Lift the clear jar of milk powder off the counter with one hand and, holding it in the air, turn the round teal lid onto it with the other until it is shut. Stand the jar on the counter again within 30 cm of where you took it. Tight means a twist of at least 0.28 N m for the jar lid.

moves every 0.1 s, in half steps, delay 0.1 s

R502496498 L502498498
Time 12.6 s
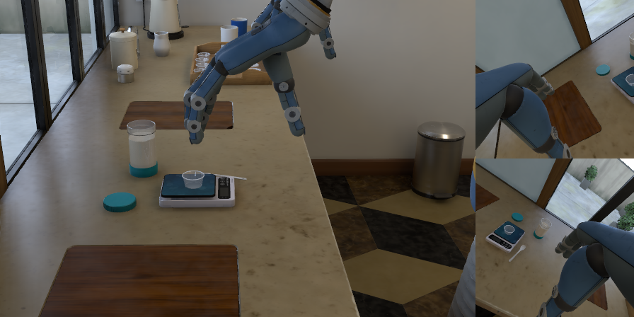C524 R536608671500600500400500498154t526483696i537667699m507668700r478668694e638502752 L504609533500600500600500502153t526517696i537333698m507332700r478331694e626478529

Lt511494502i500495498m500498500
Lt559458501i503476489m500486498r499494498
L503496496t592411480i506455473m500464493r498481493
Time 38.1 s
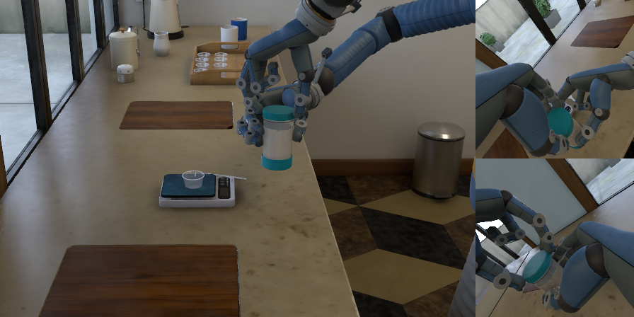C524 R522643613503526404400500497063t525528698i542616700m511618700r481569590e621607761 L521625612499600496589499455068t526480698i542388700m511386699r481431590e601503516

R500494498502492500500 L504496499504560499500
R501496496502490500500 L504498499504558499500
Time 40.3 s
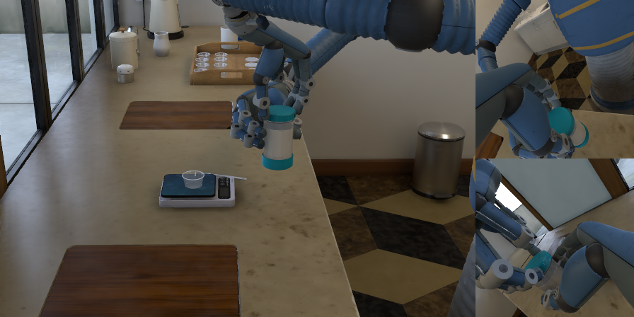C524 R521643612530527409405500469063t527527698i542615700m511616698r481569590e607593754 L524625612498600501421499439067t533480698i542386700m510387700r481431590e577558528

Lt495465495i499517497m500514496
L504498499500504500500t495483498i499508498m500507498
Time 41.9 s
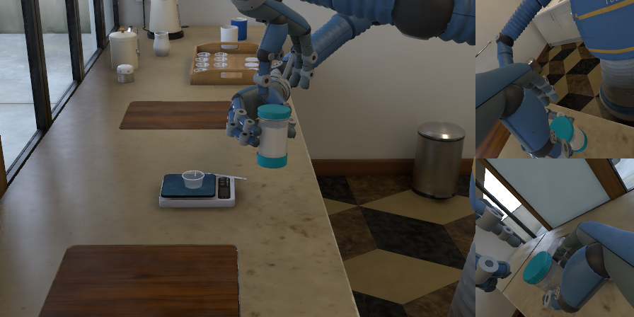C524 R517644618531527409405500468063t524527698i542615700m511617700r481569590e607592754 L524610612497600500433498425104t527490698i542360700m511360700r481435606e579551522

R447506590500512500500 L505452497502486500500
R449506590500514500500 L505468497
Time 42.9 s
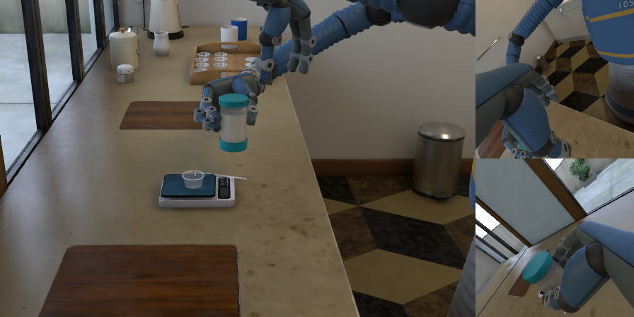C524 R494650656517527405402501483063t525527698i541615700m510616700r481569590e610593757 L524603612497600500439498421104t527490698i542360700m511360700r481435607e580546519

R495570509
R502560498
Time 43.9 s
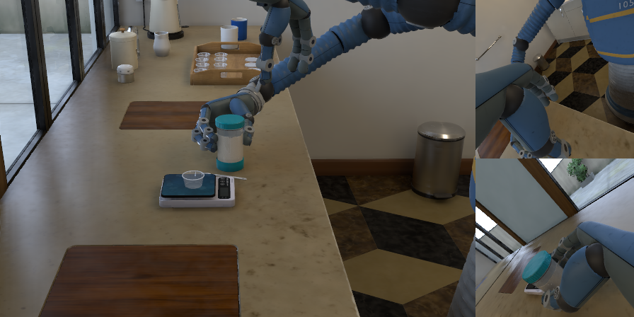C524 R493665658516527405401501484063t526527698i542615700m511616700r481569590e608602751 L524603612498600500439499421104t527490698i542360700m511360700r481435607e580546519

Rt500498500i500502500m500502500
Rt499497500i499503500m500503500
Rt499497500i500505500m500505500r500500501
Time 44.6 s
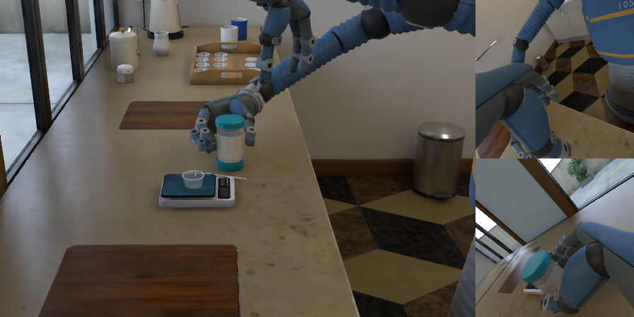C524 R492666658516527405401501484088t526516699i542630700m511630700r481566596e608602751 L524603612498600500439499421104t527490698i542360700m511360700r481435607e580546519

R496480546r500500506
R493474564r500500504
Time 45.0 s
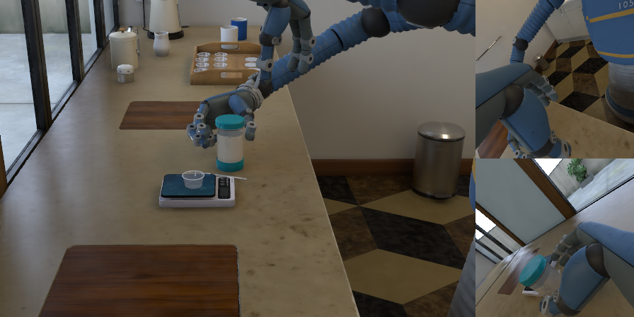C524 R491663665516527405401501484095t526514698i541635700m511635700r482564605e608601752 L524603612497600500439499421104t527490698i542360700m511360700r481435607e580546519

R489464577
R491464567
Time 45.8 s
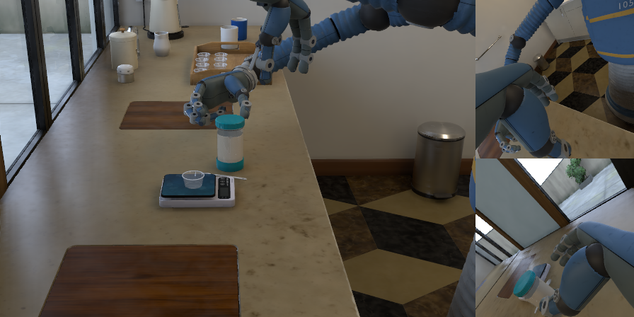C524 R488656684516527405401501484095t527514698i541635700m511635700r482564606e608596754 L525603612497600500439499421104t527490698i542360700m511360700r481435607e580546519

hold
hold
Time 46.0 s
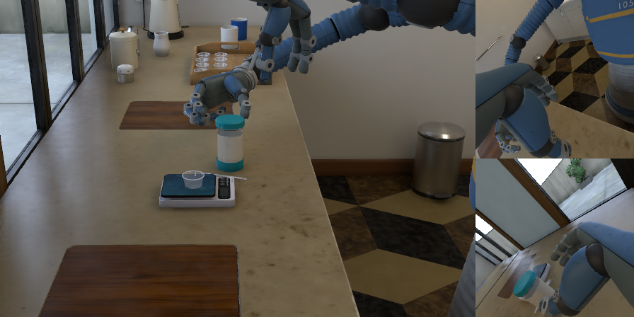C524 R488656684516527405401501484095t527514698i541635700m511635700r482564606e608596754 L524603612498600500439499421104t527490698i542360700m511360700r481435607e580546519

R504494499
hold
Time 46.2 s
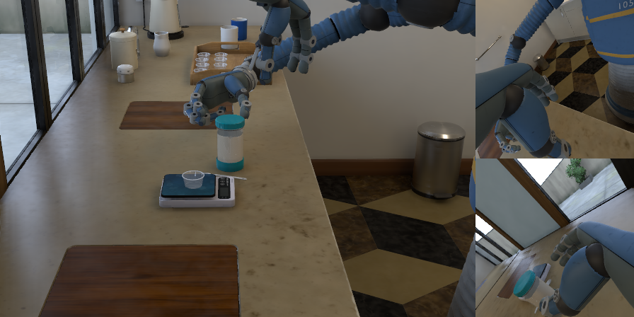C524 R488656684516527405401501484095t527514698i541635700m511635700r482564606e608596754 L524603612498600500439499421104t527490698i542360700m511360700r481435607e580546519

hold
hold
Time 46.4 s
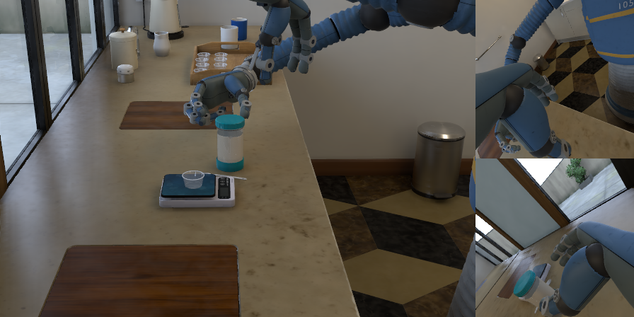C524 R488656684516527405401501484095t527514698i541635700m511635700r482564606e608596754 L524603612498600500439499421104t527490698i542360700m511360700r481435607e580546519

hold
hold
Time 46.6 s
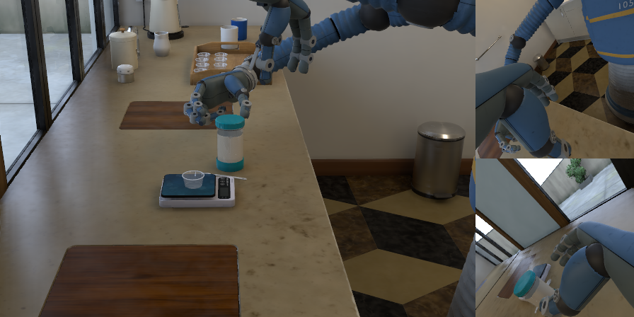C524 R488656684516527405401501484095t527514698i541635700m511635700r482564606e608596754 L525603612498600500439499421104t527490698i542360700m511360700r481435607e580546519

done
